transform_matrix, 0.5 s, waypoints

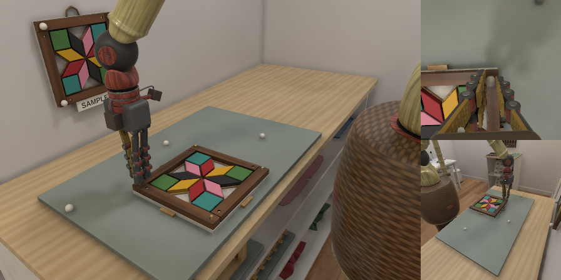R 559 321 79, 0 0 -100, 100 7 0, 16. Base. Camera 17 668 477, 59 -66 -46, -76 -65 -4
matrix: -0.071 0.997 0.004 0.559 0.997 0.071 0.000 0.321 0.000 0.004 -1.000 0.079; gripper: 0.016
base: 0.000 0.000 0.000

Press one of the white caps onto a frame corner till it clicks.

matrix: -0.063 0.998 0.003 0.562 0.998 0.063 0.001 0.320 0.001 0.003 -1.000 0.069; gripper: 0.000
